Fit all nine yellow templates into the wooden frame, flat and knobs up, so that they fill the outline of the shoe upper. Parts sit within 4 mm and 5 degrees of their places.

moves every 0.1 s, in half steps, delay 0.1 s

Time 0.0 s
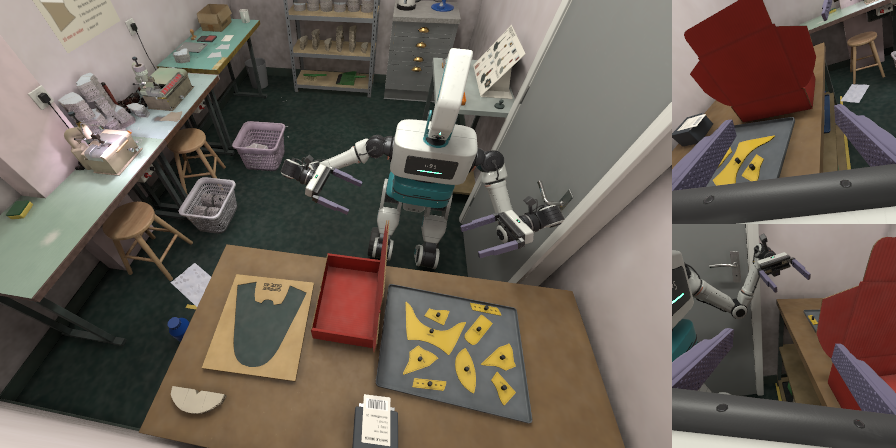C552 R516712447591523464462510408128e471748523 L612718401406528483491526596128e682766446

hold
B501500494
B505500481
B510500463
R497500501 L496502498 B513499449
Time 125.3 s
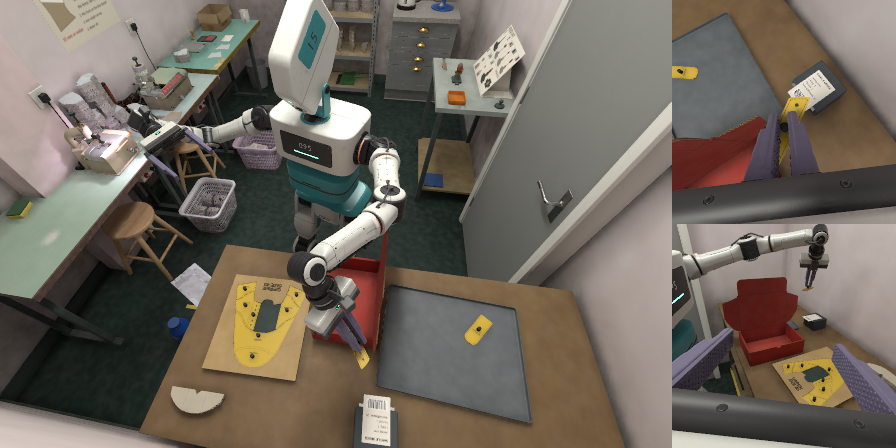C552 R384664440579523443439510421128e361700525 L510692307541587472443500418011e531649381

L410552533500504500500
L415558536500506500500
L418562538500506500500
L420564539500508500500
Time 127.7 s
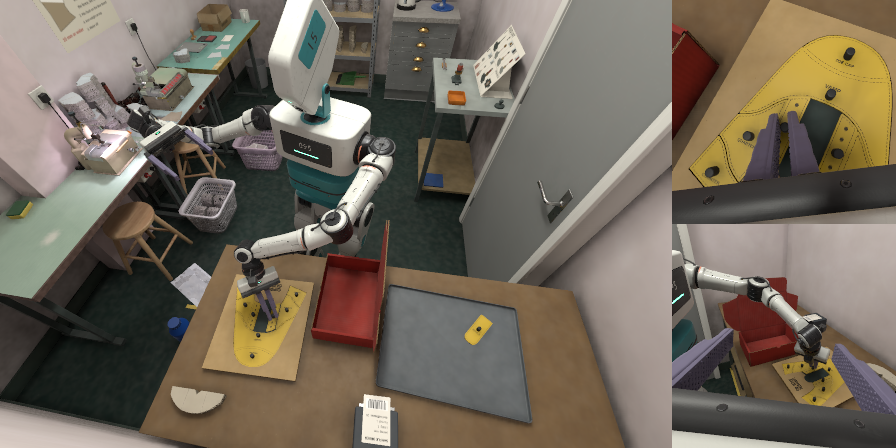C552 R384664440579523443439510421128e361700525 L442761351523586455410500456011e499682390

L500504500
L500506500
L500506500
L500506500
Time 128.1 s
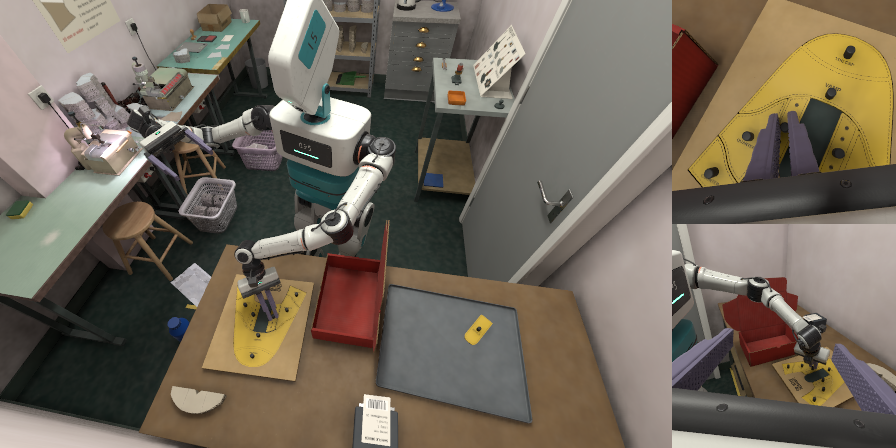C552 R384664440579523443439510421128e361700525 L442762351522586454410500457011e499683390

L500504500
L502504501
L502504501
hold
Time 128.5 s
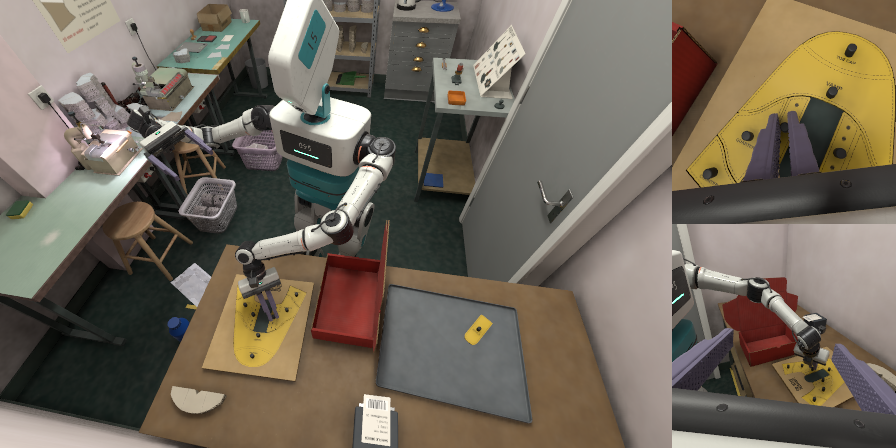C552 R384664440579523443439510421128e361700525 L443763351522586454410500457011e499683390

hold
hold
L502502501500500500512
hold
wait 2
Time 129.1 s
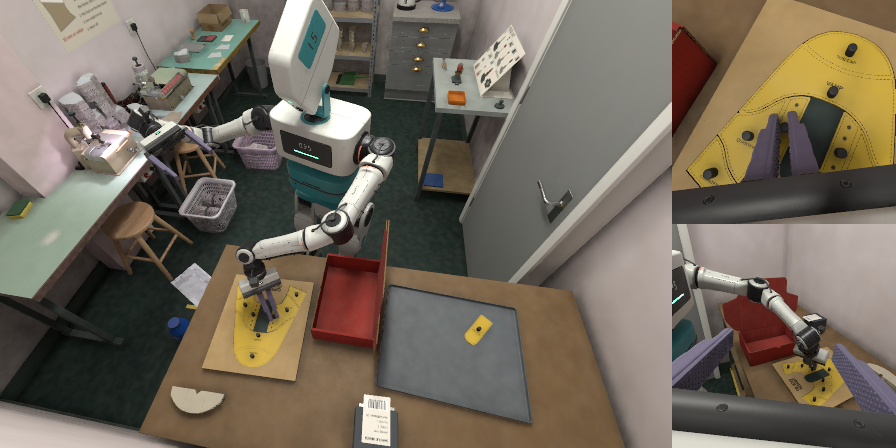C552 R384664440579523443439510421128e361700525 L443763351522586454410500457015e499683390

hold
L498498499
hold
hold
L500500500
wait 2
L500488500
L504474497500498500505
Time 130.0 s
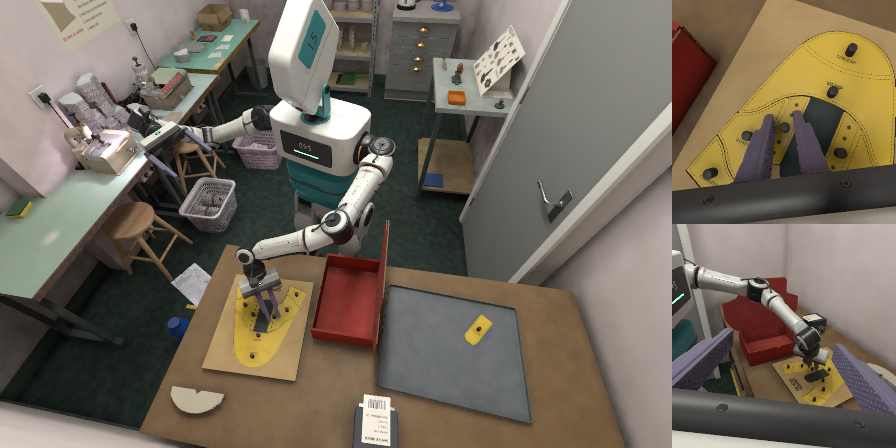C552 R384664440579523443439510421128e361700525 L443763351522586454410500457023e499683390

L513462484500490500500
L525452470500482500500
L536436458500476500500
L545424449500474500500
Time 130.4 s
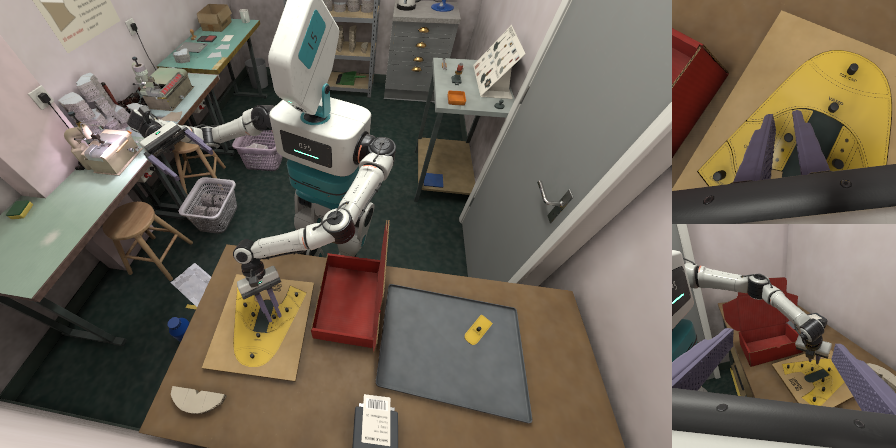C552 R384664440579523443439510421128e361700525 L445755348525586456413500451023e501679388

L553422447500474500500
L556422446500474500500
L559422445500476500500
L560424446500478500500
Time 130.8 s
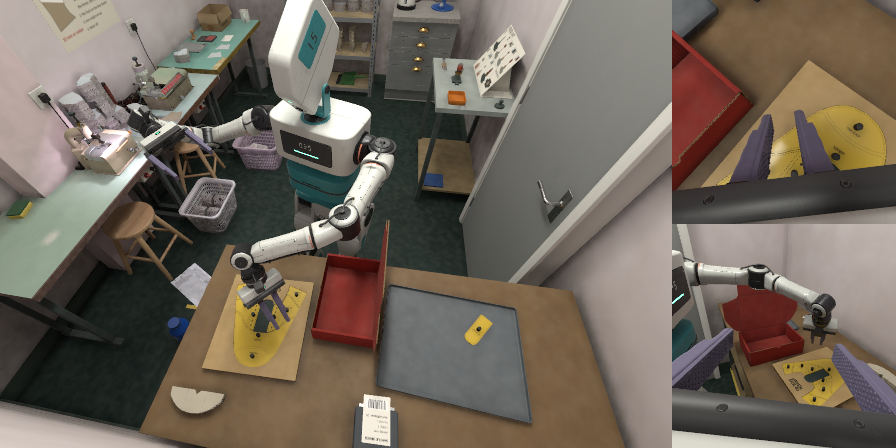C552 R384664440579523443439510421128e361700525 L458736334534586463426500433028e506669385

L566426449500480500500
L567428450500482500500
L571430452500484500500
L575432454500484500500
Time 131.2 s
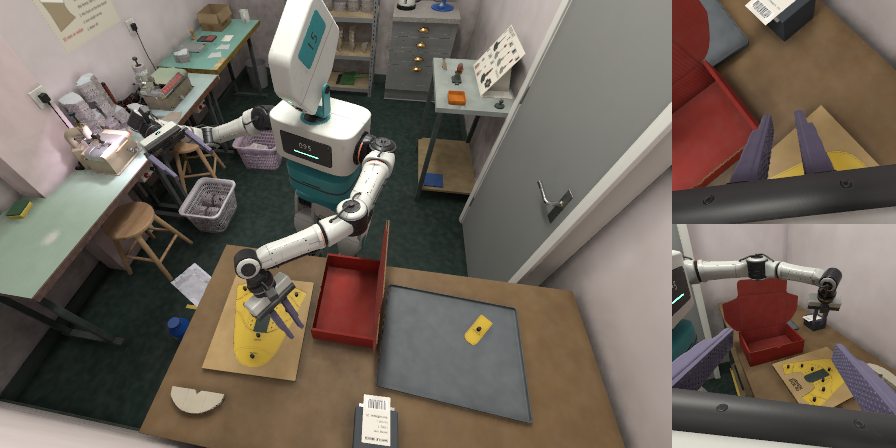C552 R384664440579523443439510421128e361700525 L473719323539587468437500422028e512661383

L578434455500486500500
L582438457500488500500
L585442459500490500500
L590444464500490500500
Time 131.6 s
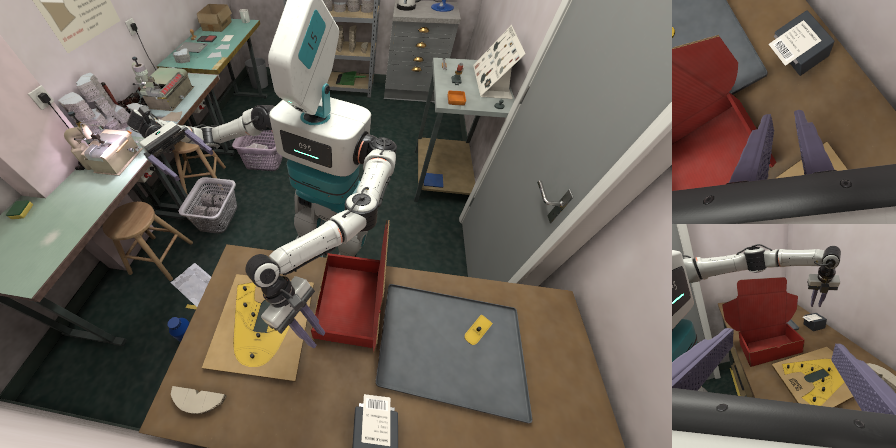C552 R384664440579523443439510421128e361701525 L490705313541587473445500416028e518655382

L592448467500490500500
L596452472500490500500
L601460477500490500500
L602466482500490500500
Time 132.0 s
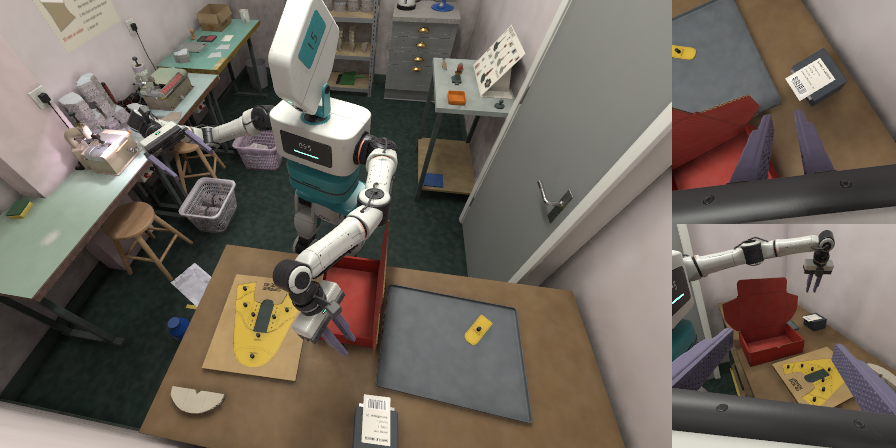C552 R384664440579523443439510421128e361700525 L511694306542588477452500412028e527650381

L606474488500490500500
L608482494500488500500
L610494502502484501500
L611506509501480503500
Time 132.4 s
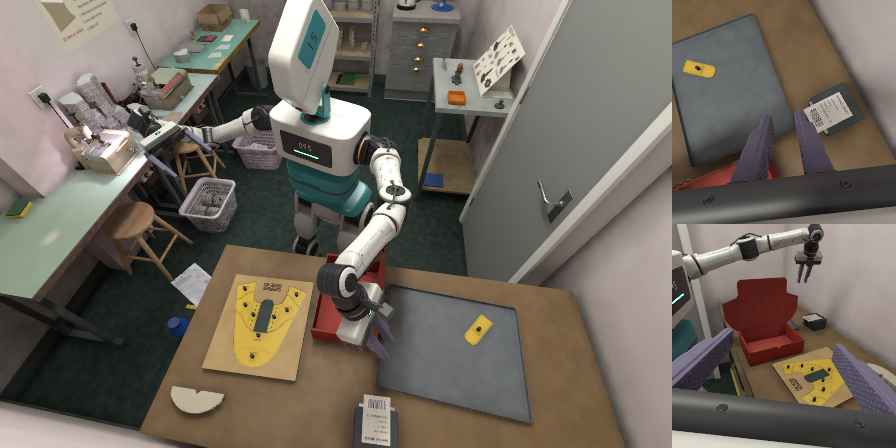C552 R384664440579523443439510421128e361701525 L532689304543588480459500409028e538648381

L608520514499478502500
L604530521500476500500
L597540527502472501500
L591550528502470501500
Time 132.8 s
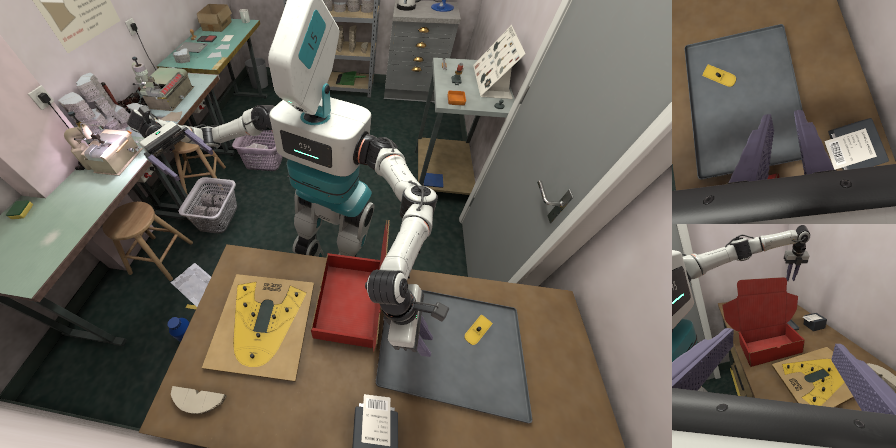C552 R384664440579523443439510421128e361701525 L556693307545589488474500403028e554651383

L587558533500470500500
L581564534500470500500
L576568536500468500500
L571570538500468500500
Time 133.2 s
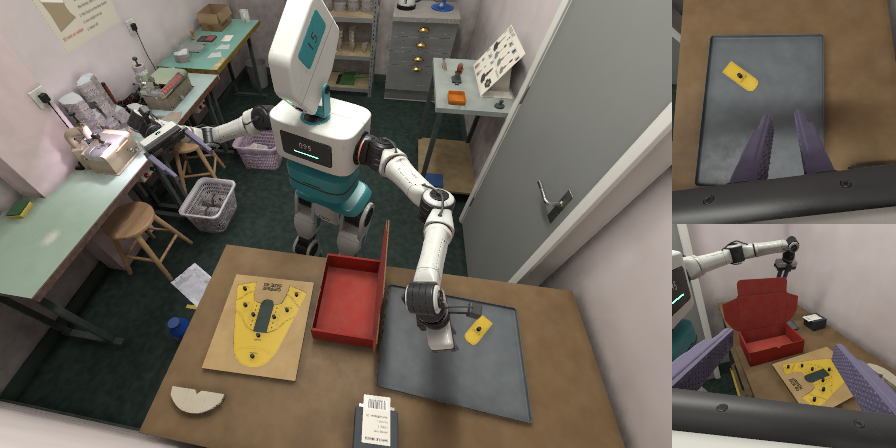C552 R384664440579523443439510421128e361700525 L578707315546589500500500400028e569659386

L567574540499468502500e542524518
L565576539501468503500
L562578540502470501500
L561580539500472500500
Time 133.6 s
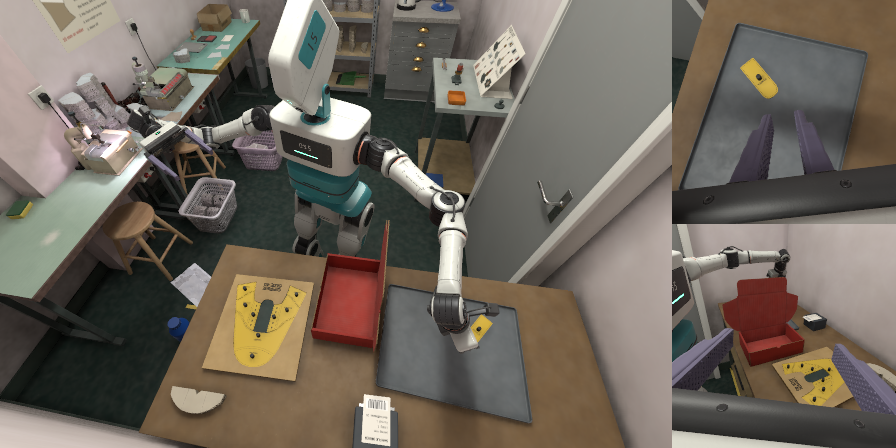C552 R384664440579523443439510421128e360701525 L591722322544589510522500402028e576663389

L562580540500472500500
L562580542500472500500
L559580543500472500500
L559578543500474500500
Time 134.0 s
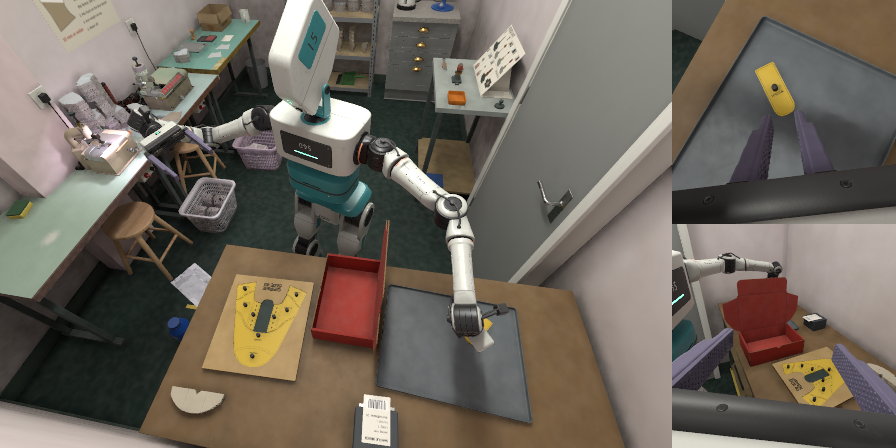C552 R384664440579523443439510421128e360701525 L605740331541589520543500410028e581670392

L552570539500480500500
L542558532498484499500
L531542523497488501500
L523530517499490502500
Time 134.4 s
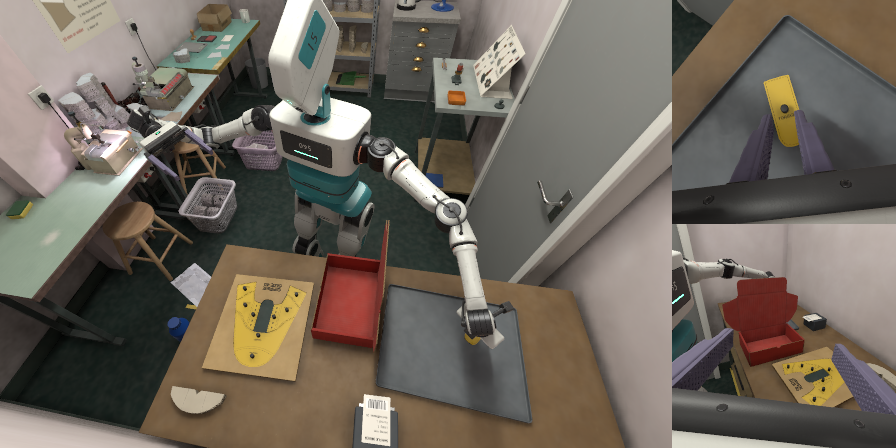C552 R384664440579523443439510421128e360701525 L617757340537589527558500419028e583677394

L511516508
hold
hold
hold
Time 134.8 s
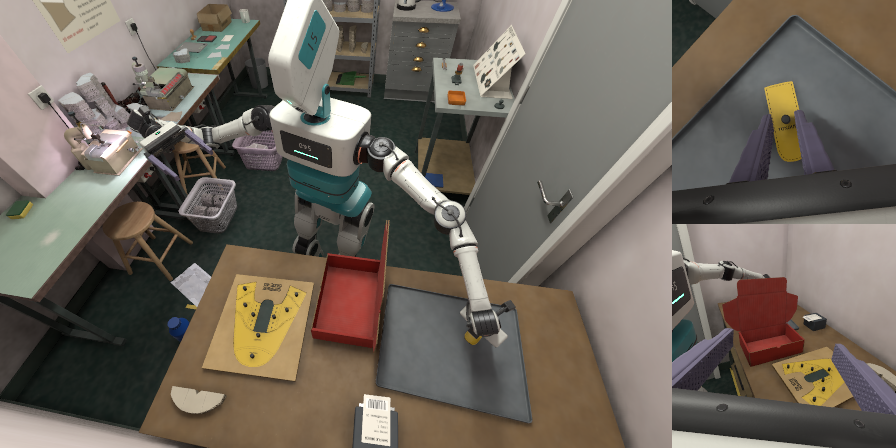C552 R384664440579523443439510421128e360701525 L619760342536589528561500421028e583678394

L505510503
L509520505
L507526504
L505526503
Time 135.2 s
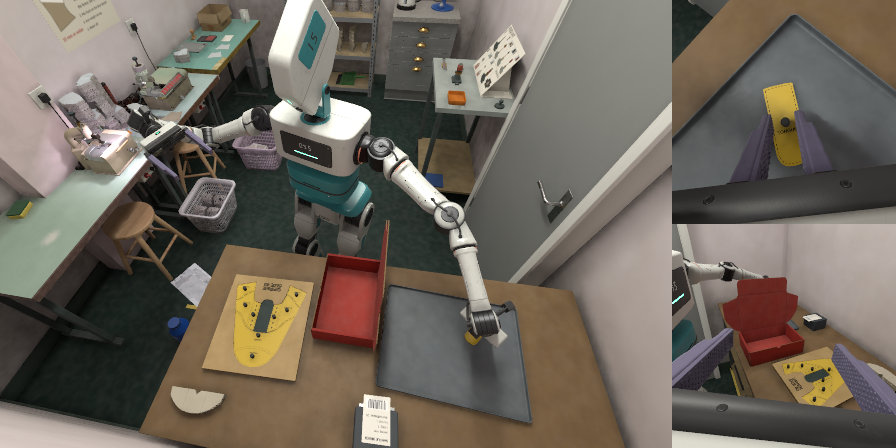C552 R384664440579523443439510421128e360701525 L621763343536589528561500421028e582680394

L504520502
L504512502
L502506501
hold
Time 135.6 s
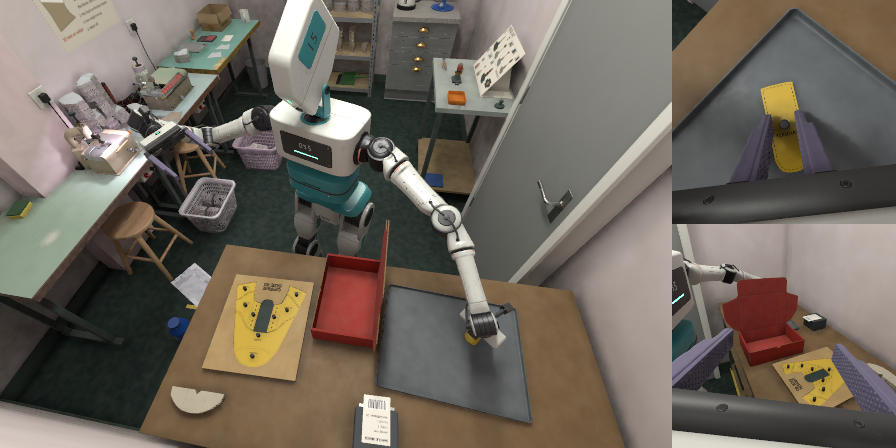C552 R384664440579523443439510421128e360701525 L622766343536589528561500421028e581682394

hold
L500500500501500498472
hold
hold
